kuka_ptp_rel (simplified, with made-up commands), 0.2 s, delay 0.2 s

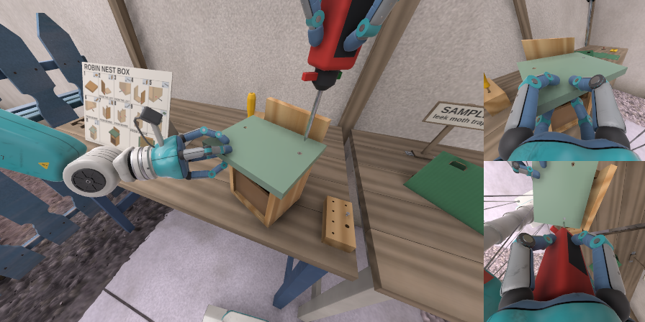R joints 92 33 -68 98 -83 93 -29, 408 -40 1228, -1 2 -100, 39 -92 -2, 34, tips 0 -25 122, 22 0 122, 0 23 122, -26 0 122. L joints 45 55 -95 105 -110 -37 -62, 394 102 1046, 46 -89 -1, -63 -34 70, 18, tips 0 18 122, 19 0 122, 0 -13 122, -13 0 122. Torso joints 643. Base. Head 12 42. Camera 158 18 1244, 73 16 -67, 21 -98 0

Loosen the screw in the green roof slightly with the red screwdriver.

R: GRIP(19.5)
L: PTP_REL {A1 1.37, A2 -0.11, A3 -1.17, A4 -1.10, A5 -2.00, A6 -0.72, A7 2.79}
L: GRIP(2.1)
L: SET_middle({middle_x 0.5, middle_y 0.0, middle_z 1.5})
